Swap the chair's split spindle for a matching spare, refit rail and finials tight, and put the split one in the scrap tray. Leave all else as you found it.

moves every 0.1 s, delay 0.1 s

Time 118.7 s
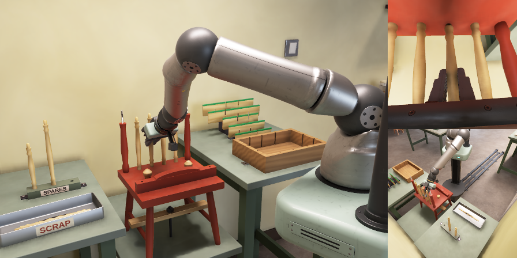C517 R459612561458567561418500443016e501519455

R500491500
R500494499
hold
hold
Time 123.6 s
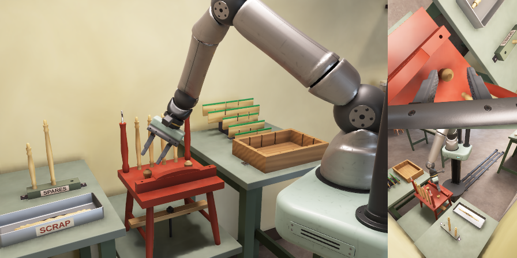C517 R463613525449585490415452522046e521495478

R498502486478522497500
R498502486479522496500
R498502486479522495500
R498502487480522495500e496504499
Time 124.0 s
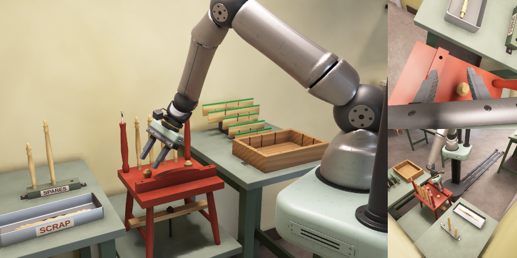C517 R462614518447582479428470563046e521496480

R498502488481521495500
R498502488483519495500
R499502492488514496500
R499501495492508498500
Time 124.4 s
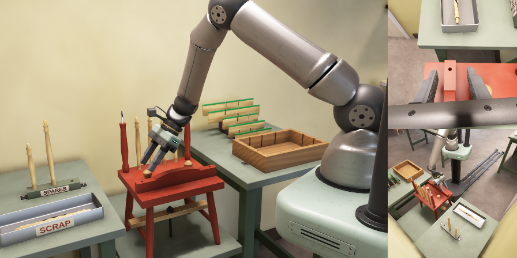C517 R461615513446579473450495587046e520497479

R500500497496504499500
hold
R500500500
hold
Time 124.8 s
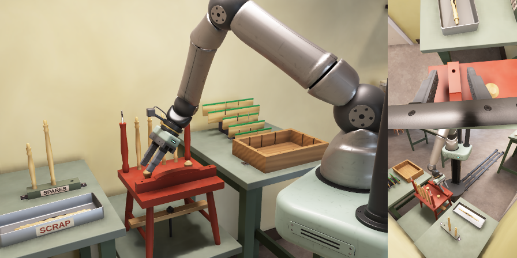C517 R461615512445579472455500589046e520497479

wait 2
R498505499
R496511498
R493518497
R491523496500500500496
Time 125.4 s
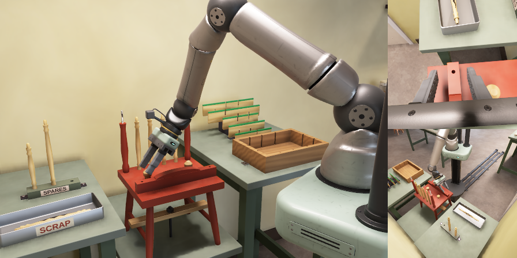C517 R460617512445579472455500589046e519499480

R490525495
R491524495e489519501
R493517497e491515499
R496511498
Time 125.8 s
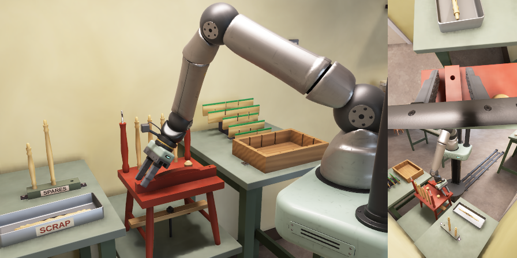C517 R456628510445579472455500589042e514507482

R498506499
R499504499
hold
hold
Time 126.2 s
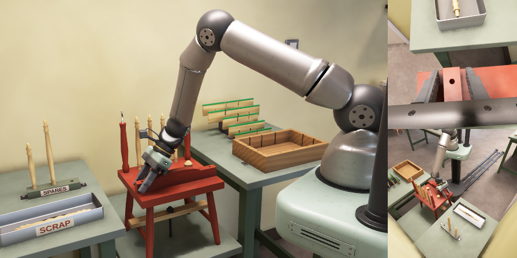C517 R455631509445579472455500589042e513510482

R500499500500500500460
hold
R500500500
hold
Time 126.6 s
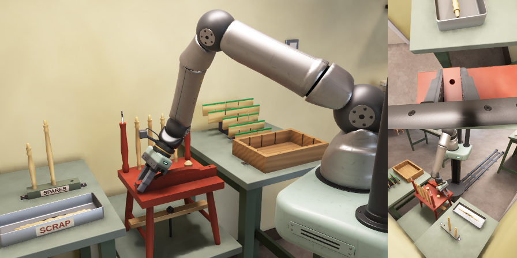C517 R455631509445579472455500589024e513510482

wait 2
R500494500
R500485500
R500471500
R500458500501500499500
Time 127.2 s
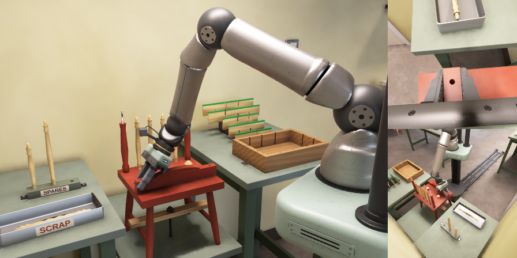C517 R454628509445578472455500589024e514508481

R501450500
R501447500e516468482
R500447500500499499500
R500447500
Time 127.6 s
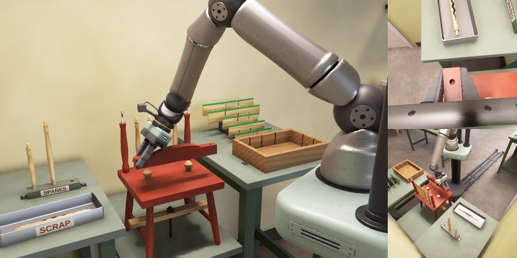C517 R455607509445579473455500589024e520494475

R499447502
R497448505
R492451513501499499500
R487457524e501499500
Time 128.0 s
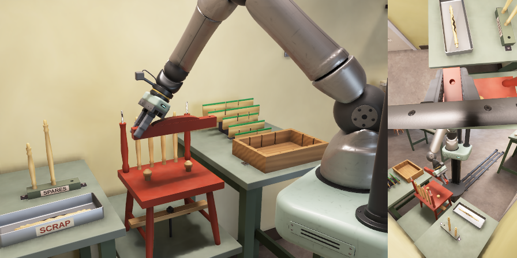C517 R454584510445579472455500589024e529482469

R481470534500500499500
R477483541
R476493547
R476499547
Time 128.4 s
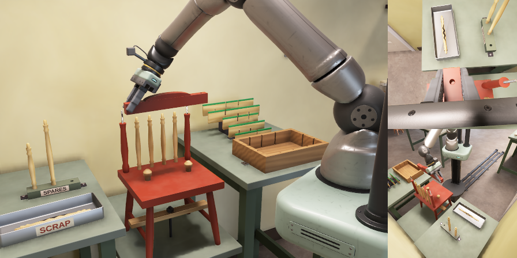C517 R446570524447580472454500589024e527487474

R476501543
R479503538
R487507524
R494510510
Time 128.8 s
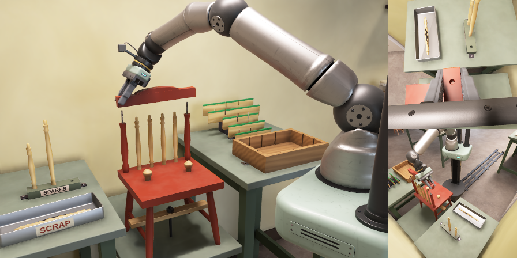C517 R437570544447580472454500589024e521504489

R498506502
hold
hold
R500500500501500499500
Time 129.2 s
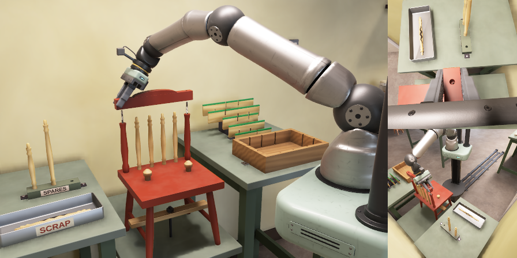C517 R435573546446579472454500589024e520508492

hold
R500501501
R501503501500500499500
R501505501
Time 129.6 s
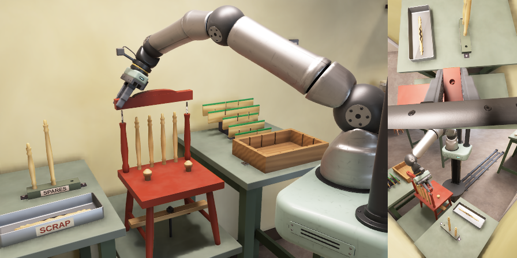C517 R435573547446580473454500589024e520508492

R500506500
R500506500
R501507500
R501509500
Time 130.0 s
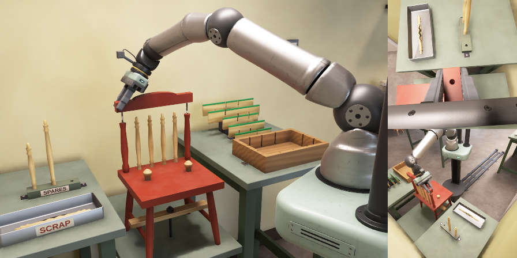C517 R435576547446580472454500589024e520509493

R501514500
R501518500e495508499
R501522500e494510499
R500524500
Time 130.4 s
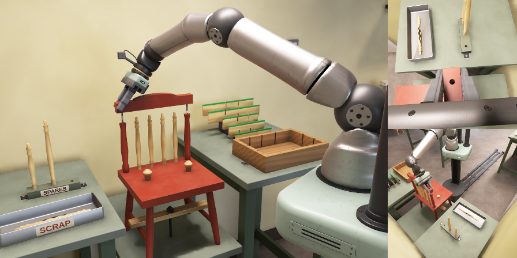C517 R435576547445579472454499589024e519509492

R500526500
R500524500
hold
hold
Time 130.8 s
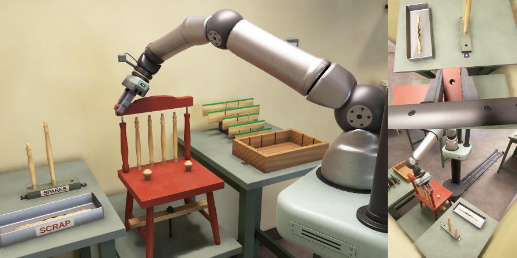C517 R435578547445579472454499589024e519510492

hold
R500522501
R500525501
R500528501499500498500
R500530500
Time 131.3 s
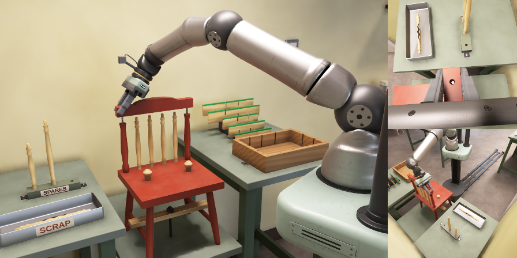C517 R435580547445579472454499589024e519511493

R500531500
R500530501
R500529501500500498500
R500528501
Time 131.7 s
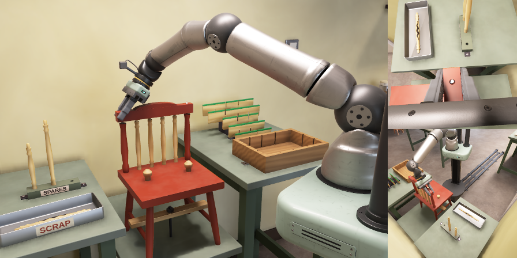C517 R435584547444578472454499589024e518513494

hold
R501522500499500499500
R501518500
R501514500
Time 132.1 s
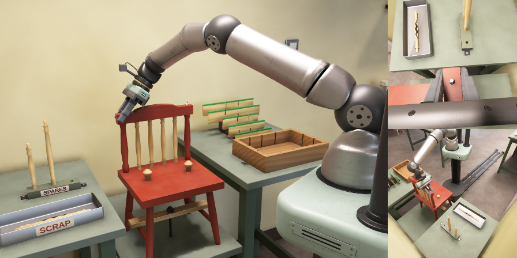C517 R435586547445578472454499589024e518513494

R501510500
R501507500
R501506500
hold
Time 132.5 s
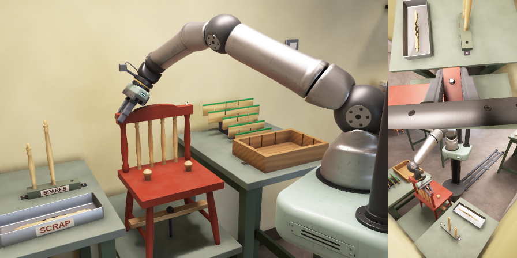C517 R435586547445578472454499589024e518513494

hold
R500500500500500499500
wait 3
R500500500500500500520
hold
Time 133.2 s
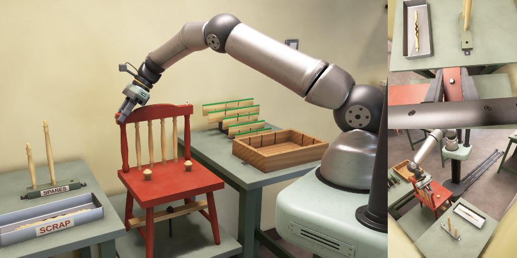C517 R435586547445578472454499589024e519512494

hold
hold
hold
R500501500
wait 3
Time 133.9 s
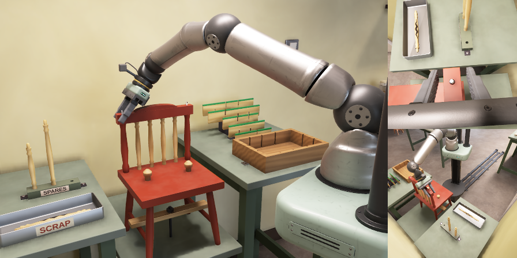C517 R435586547445578472454499589044e519512494

R501497500
R501492500499500500500
R501478500
R501467500500498500500
R507470495505489500500
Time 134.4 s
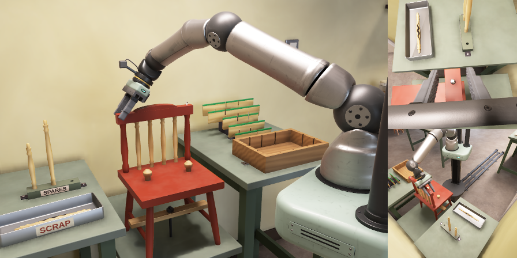C517 R435581547445578471454500589044e519510493

R514483490509480499503
R516493487511476499500
R517499487512474500500
R517501487512473499500
